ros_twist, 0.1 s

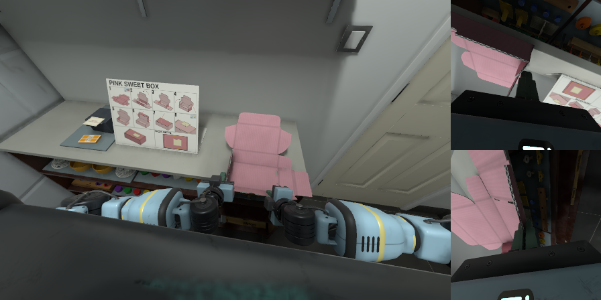R 406 -112 866, 69 17 -71, -72 1 -70, 3. L 433 68 907, 87 -8 -48, 1 99 -14, 0. Base. Head 9 49. Camera 119 11 1418, 65 10 -75, 15 -99 0

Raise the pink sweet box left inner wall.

right_twist: {linear: {x: 0.000, y: 0.000, z: 0.000}, angular: {x: 0.00, y: 0.00, z: 0.00}}
right_gripper: {position: 0.000}
left_twist: {linear: {x: -0.014, y: 0.023, z: 0.008}, angular: {x: 0.01, y: 0.03, z: 0.01}}
left_gripper: {position: 0.000}
cmd_vel: {linear: {x: 0.000, y: 0.000}, angular: {z: 0.00}}
head: {pan: 0.00, tilt: 0.00}
